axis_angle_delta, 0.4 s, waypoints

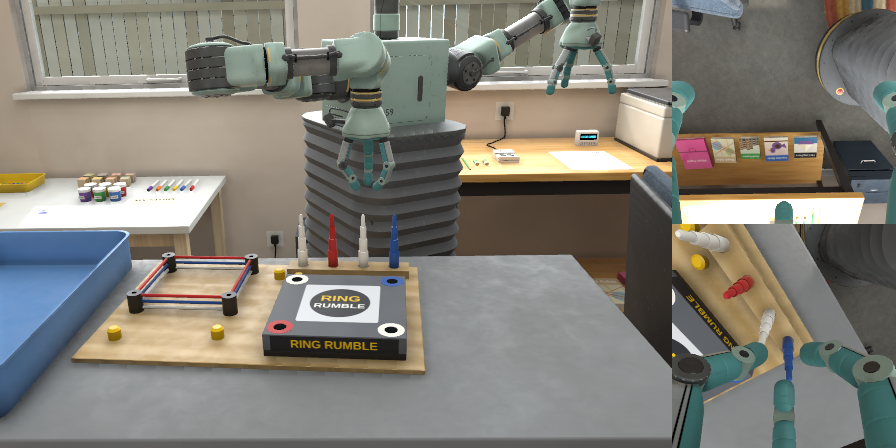R 354 -225 197, 0 0 -100, 8 100 0, 30, tips 0 -23 147, 20 12 147, -20 12 147. L 300 394 328, 0 -1 -100, 0 -100 1, 142, tips 0 82 147, 71 -41 147, -71 -41 147. Base. Camera 1346 -809 528, -83 43 -34, 47 88 -2

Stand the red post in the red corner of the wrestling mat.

right position: -2.0 -7.2 -3.2; rotation: -0.21 0.00 -0.98 1.3; gripper: 3.0; thumb: 0.0 -0.1 -0.1; index: 0.0 0.0 0.0; middle: 0.0 0.0 0.0
left position: 0.0 0.0 0.0; rotation: -0.31 0.79 -0.52 0.1
base: 0.0 0.0 0.0
